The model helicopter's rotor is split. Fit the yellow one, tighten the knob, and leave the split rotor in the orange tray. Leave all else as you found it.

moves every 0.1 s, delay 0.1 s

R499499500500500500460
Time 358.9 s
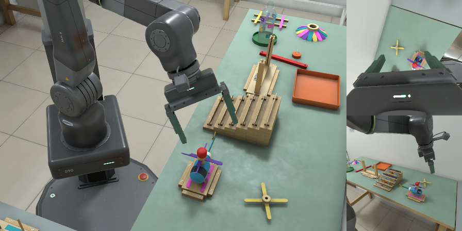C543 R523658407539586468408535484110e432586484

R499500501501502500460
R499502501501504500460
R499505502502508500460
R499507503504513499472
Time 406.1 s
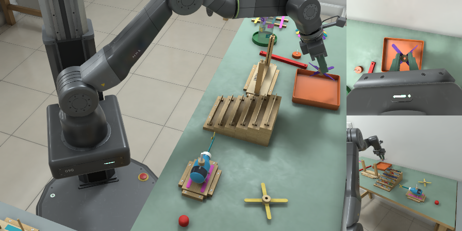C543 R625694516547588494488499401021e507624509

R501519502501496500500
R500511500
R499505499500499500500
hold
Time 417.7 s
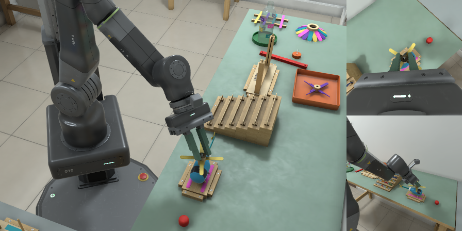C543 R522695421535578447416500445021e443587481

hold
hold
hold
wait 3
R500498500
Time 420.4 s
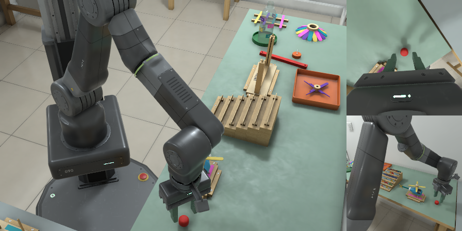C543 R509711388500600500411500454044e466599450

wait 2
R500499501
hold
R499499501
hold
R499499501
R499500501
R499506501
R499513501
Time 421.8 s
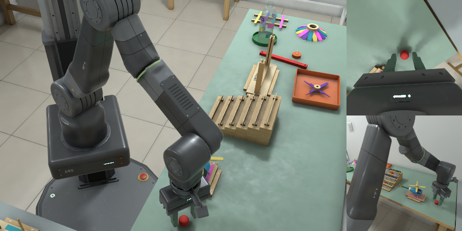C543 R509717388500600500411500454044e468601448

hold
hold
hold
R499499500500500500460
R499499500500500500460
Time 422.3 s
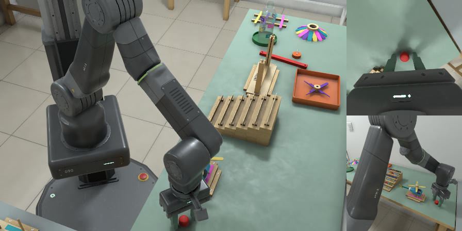C543 R509719389500600500411500454044e469601447

R499500501500500500460
hold
R499499501500500500472
hold
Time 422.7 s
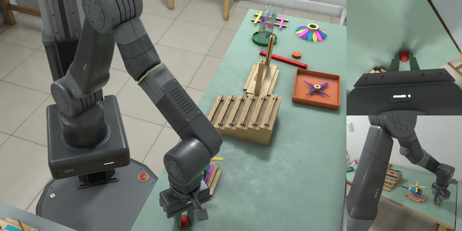C543 R509720389500600500411500454025e469601447

R499496500
R499488500499499500500
R500477502499497500500
R501466505500494500500
R502459509501492500500
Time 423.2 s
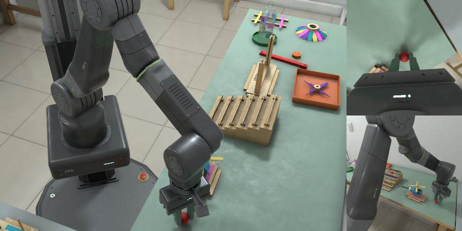C543 R509715389500600500412500453025e467600450

R504454515500491500500
R507454523500490500500
R510458530500490500500
R512464535500490500500
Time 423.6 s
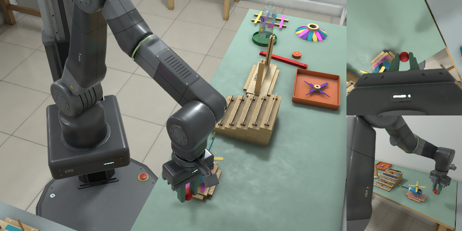C543 R511696395500600500419500441025e460594459

R513469539501490500500
R513474541501490500500
R514480541500490500500
R512490535500491500500
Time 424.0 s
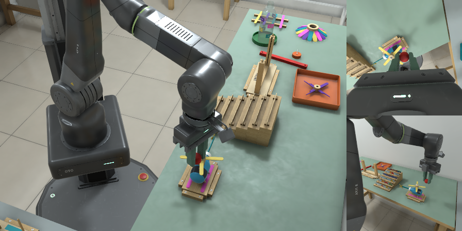C543 R517683411500600500429500430025e454590470

R507502524501492500500
R503509513501494499500
R501509505
R500505502500499500500
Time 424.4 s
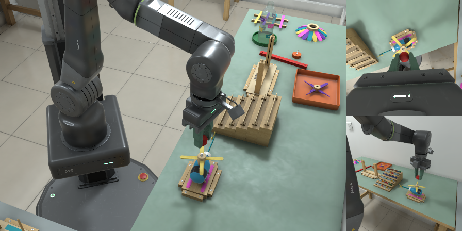C543 R520682422500600500437500422025e452589474

hold
hold
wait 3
R499500499
hold
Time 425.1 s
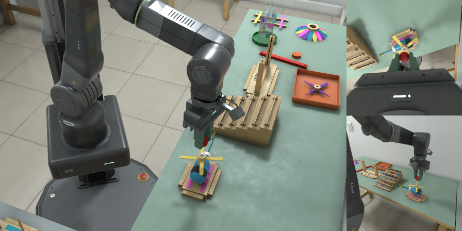C543 R521683423500600500438500421025e453589474

hold
hold
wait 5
R499506500
R499513500
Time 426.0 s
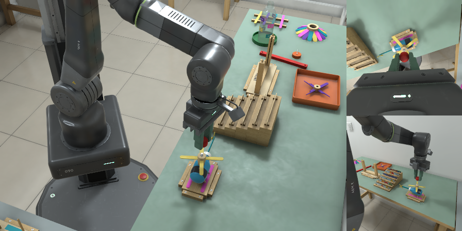C543 R521684422500600500438500421025e453589474

R499516500
R499516500
R499513500
R499509500
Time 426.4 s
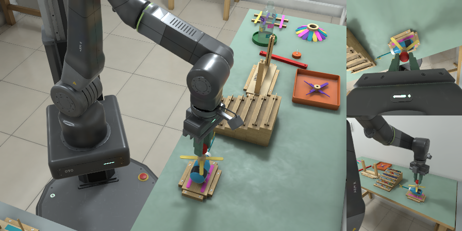C543 R521691422500600500438500421025e455590473

R499506501
R499504501500503500500
R499502500500523500500
R499501500500544499500
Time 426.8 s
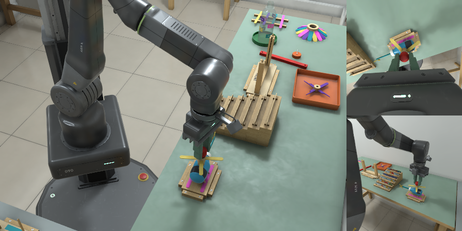C543 R521693422500600500434500425025e456590472

R499501500500555500500
R499501500500557500500
R499501500500557500500
R499501500500557500500
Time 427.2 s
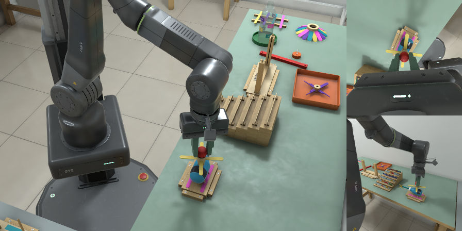C543 R521693422500600500400500494025e456590472

R499501500500557500500
R500501500500557500500
R500501500500557500500
R500501500500557500500
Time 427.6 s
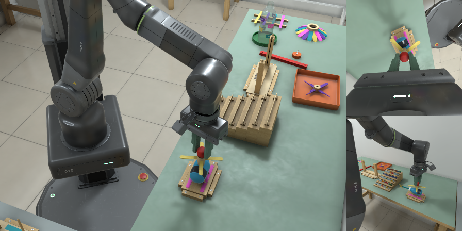C543 R521693422500600500429500570025e456590472

R499501500500557500500
R499501500500558500500
R499501500500558500500
R499501500500557500500
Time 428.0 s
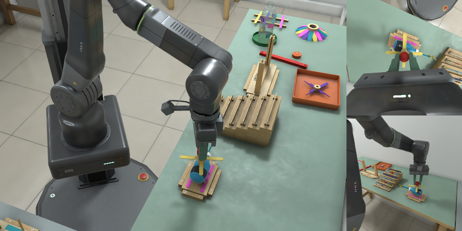C543 R521693422500600500505500600025e456590472

R499501500500557500500
R499501500500557500500
R499501500500557500500
R500501499500557500500
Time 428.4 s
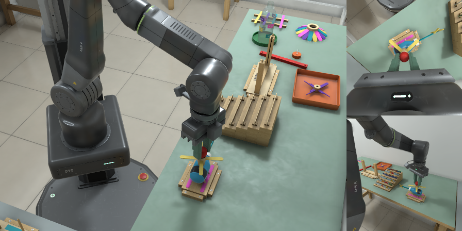C543 R521693423500600500577500564025e456590472

R499501499500557500500
R499501500500557500500
R499501500500557500500
R499501500500557500500
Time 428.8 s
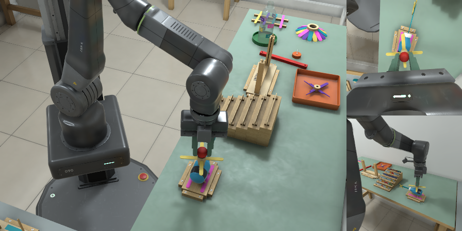C543 R521693422500600500599500485025e456590472

R499501500500558500500
R499501500500558500500
R499501500500557500500
R499501500500557500500
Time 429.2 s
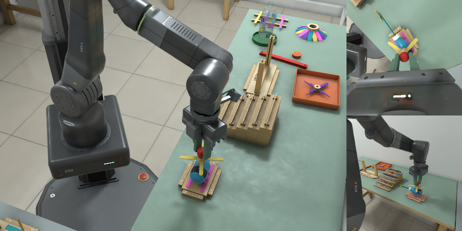C543 R521693422500600500555500416025e456590472

R499500500500557500500
R499500500500553500500
R499500500500534500500
R499500500500513500500
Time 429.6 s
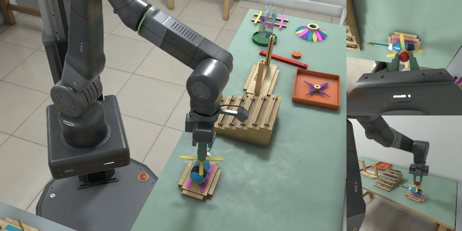C543 R521693422500600500481500402025e456590472

hold
hold
R499500500500500500510
hold
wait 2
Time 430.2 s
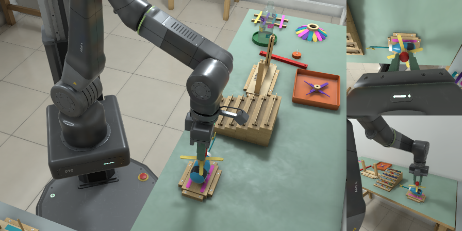C543 R521693422500600500475500403025e456590472

hold
hold
R499500500500496500500
R499500500500476500500
R499499500500456500500
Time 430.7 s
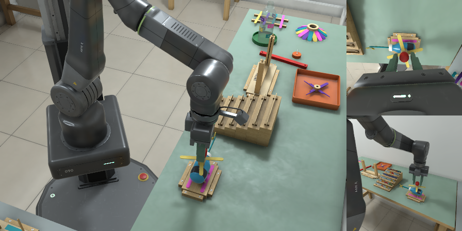C543 R521694422500600500478500403035e457590472

R499499501500446499500
R499499501500444499500
R499499500500443500500
R499499500500443500500
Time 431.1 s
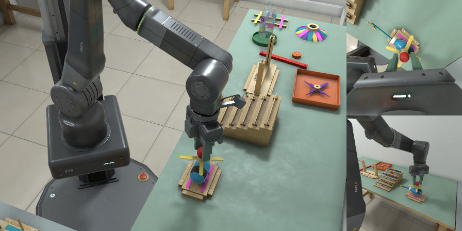C543 R521694422500600500539500408035e456590472

R499500500500443500500
R499500500500444500500
R499499500500444500500
R499499500500443500500
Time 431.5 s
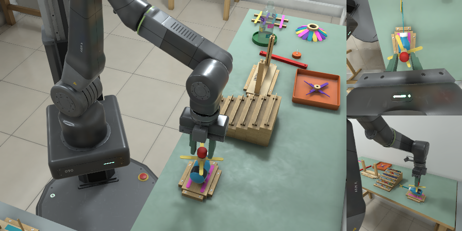C543 R521694422500600500595500468035e456590472

R499499500500443500500
R499499500500444500500
R499499500500444500500
R499500500500443500500
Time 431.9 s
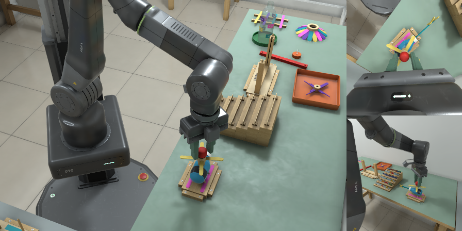C543 R521693422500600500582500557035e456590472

R499500500500443500500
R499499501500444500500
R499499501500444500500
R499499500500443500500
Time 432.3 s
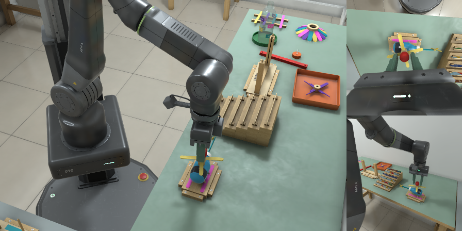C543 R521693422500600500512500599035e456590472

R499500500500443500500
R499499500500444500500
R499499500500444500500
R499499500500443499500
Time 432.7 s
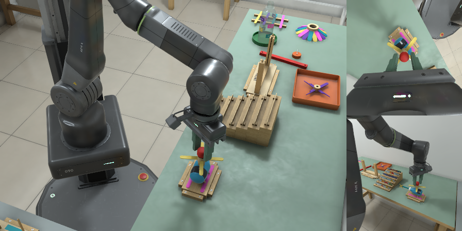C543 R521693422500600500434500576035e456590472

R499500500500443499500
R499499500500444500500
R499499500500444500500
R499499500500447500500
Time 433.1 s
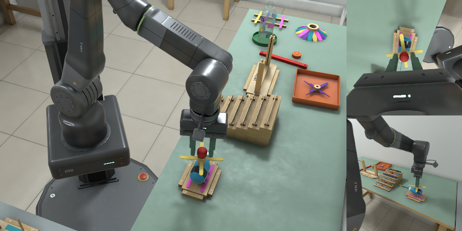C543 R521693422500600500400500502035e456590472

R499500500500467500500
R499500501500488500500
hold
R499499500
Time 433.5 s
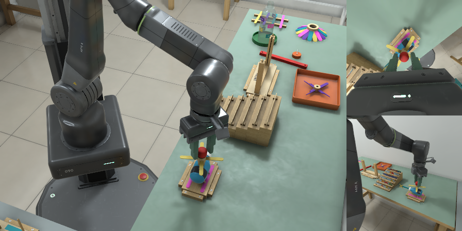C543 R521693422500600500411500454035e456590472

R499499500500500499465
hold
hold
hold
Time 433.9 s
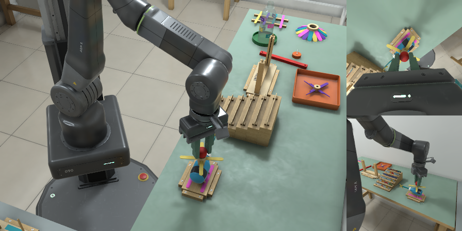C543 R521693422500600500412500453025e456590472

R499499500500504500500
R499499500500523500500
R499500500500544500500
R499500500500555500500
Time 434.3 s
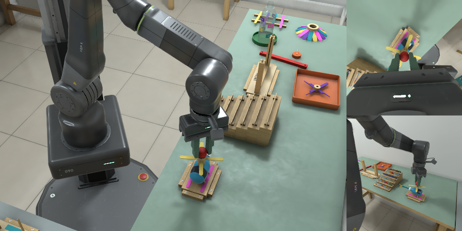C543 R521693422500600500403500474025e456590472

R499500500500556500500
R499500500500556500500
R499500500500557500500
R499500500500557500500
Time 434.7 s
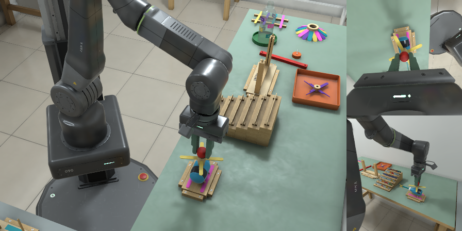C543 R521693422500600500411500545025e456590472

R499500500500557500500
R499500500500556500500
R499500500500556500500
R499500500500557500500
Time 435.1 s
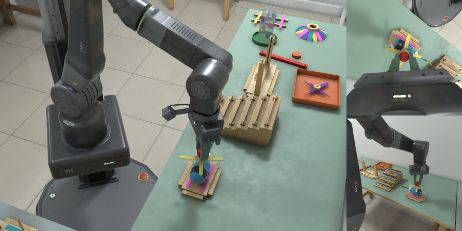C543 R521693422500600500474500597025e456590472

R499500500500557500500
R499500500500556500500
R499500500500556500500
R499500500500557500500
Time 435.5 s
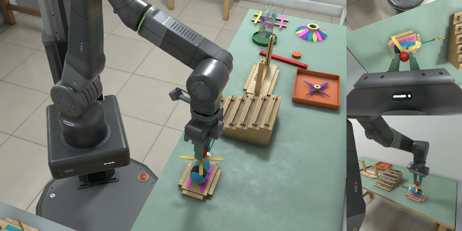C543 R521693422500600500554500584025e456590472

R499500500500557500500
R499500500500557500500
R499500500500556500500
R499500500500556500500
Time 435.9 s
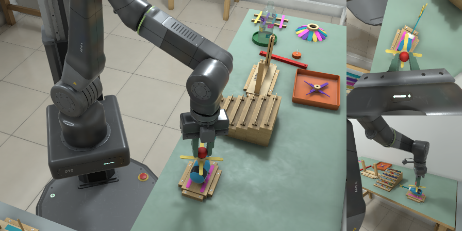C543 R521693422500600500600500505025e456590472

R499500500500557500500
R499500500500557500500
R499500500500557500500
R499500500500556500500
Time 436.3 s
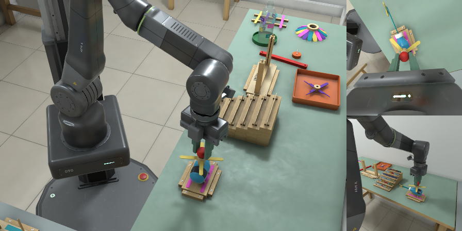C543 R521693422500600500571500429025e456590472

R499500500500556500500
R499500500500557500500
R499500500500553500500
R499500500500533500500
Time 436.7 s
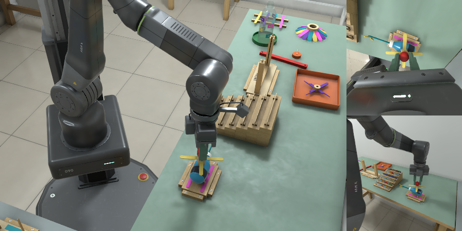C543 R521693422500600500495500400025e456590472

R499500500500512500500
hold
hold
R499500500500500500510
R499500500500500500509
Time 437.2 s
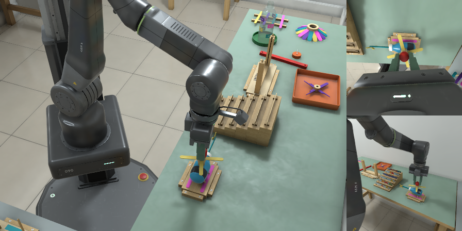C543 R521693422500600500476500403025e456590472

hold
hold
R499499500500496500500
R499499500500477500500
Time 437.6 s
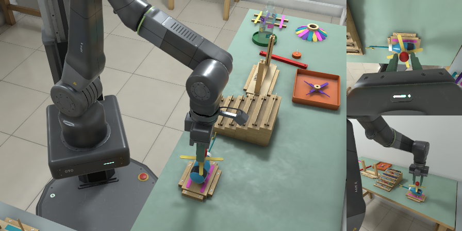C543 R521694422500600500476500403034e456590472

R499500500500456500500
R500500500500446500500
R500499500500444500500
R499499501500443500500
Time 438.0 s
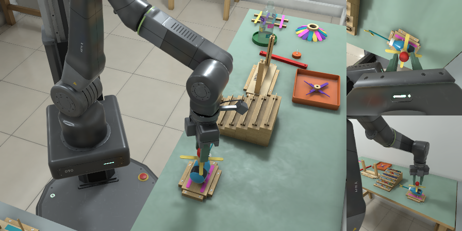C543 R521694422500600500529500404034e457590472

R499499501500443499500
R499499500500444499500
R499500500500444500500
R499500500500443500500
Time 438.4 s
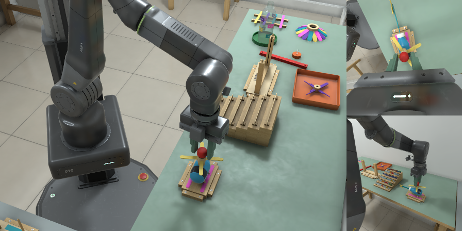C543 R521693422500600500591500458034e456590472

R499499500500443500500
R499499500500444500500
R499499500500444500500
R499500500500443500500
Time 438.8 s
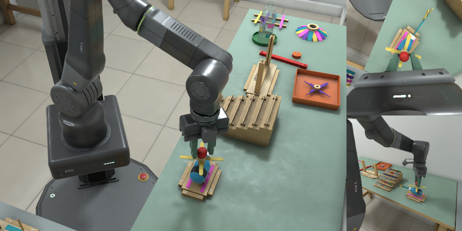C543 R521693422500600500592500539034e456590472

R499499500500443500500
R499499500500444500500
R499499500500444500500
R499500500500443500500
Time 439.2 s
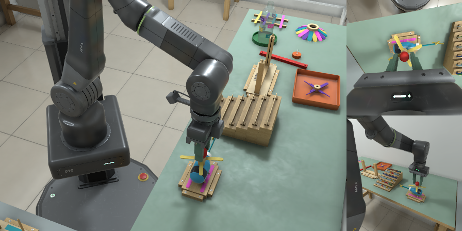C543 R521693422500600500533500595034e456590472

R499500501500443500500
R499499501500444500500
R499499500500444500500
R500499500500443499500
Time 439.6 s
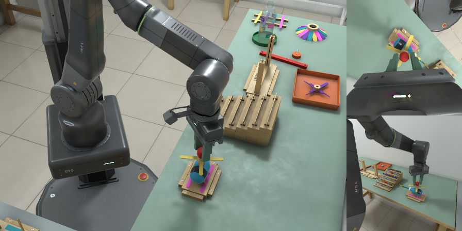C543 R521693422500600500452499588034e457590472

R499500500500443499500
R499500500500444500500
R499499500500444500500
R499499500500443500500
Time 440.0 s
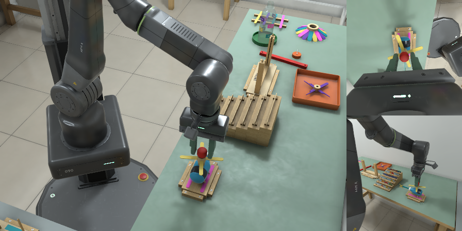C543 R521694422500600500405500532034e457590472

R499499500500447499500
R499500500500467499500
R499499500500488500500
hold
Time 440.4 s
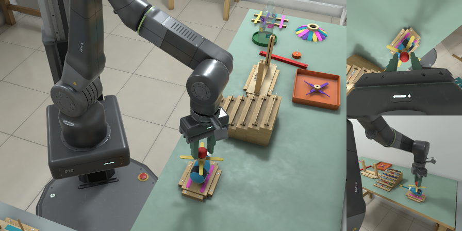C543 R521693422500600500411500455034e456590472

hold
R499500501500500500466
hold
hold
hold
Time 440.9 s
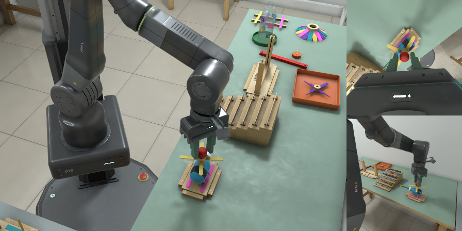C543 R521693422500600500412500453034e457590472

hold
hold
R499499500500504500500
R499499500500524500500
R499500500500544500500
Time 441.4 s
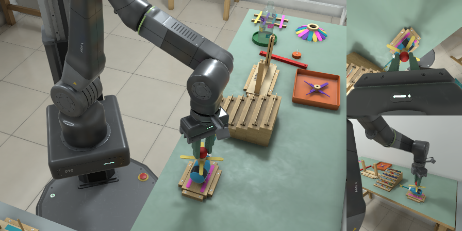C543 R521693422500600500411500455025e457590472

R499500500499554500500
R499500500499556500500
R499500500500557500500
R499500500500557500500
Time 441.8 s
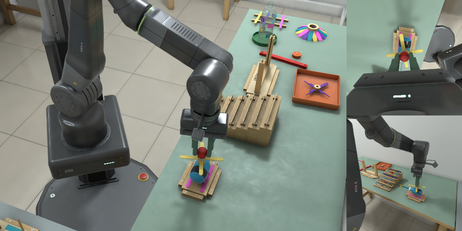C543 R521693422500600500403500526025e456590472

R500500500500556500500
R500500500500556500500
R499500500500557500500
R499500500500557500500
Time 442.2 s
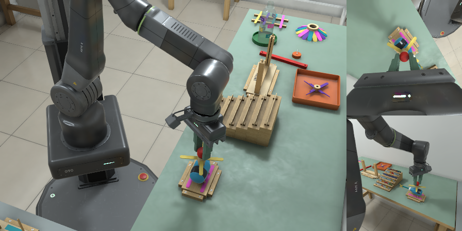C543 R521693422500600500445500584025e457590472

R499500500500557500500
R499500500500556500500
R499500500500556500500
R499500500500557500500
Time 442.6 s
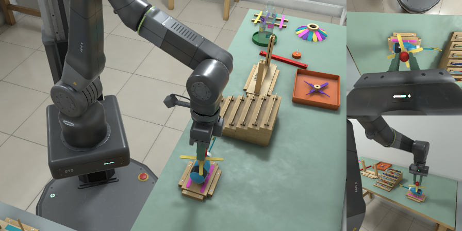C543 R521694422500600500536500593025e456590472

R499500500500557500500
R499500500500556500500
R499500500500556500500
R499500500500557500500
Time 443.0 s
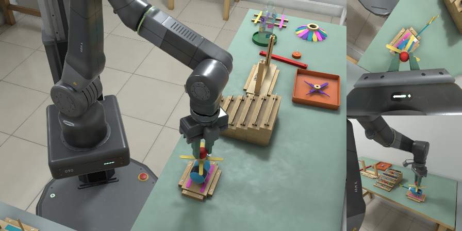C543 R521694422500600500593500536025e456590472

R499500500500557500500
R500500500500557500500
R500500500500556500500
R499500500500556500500
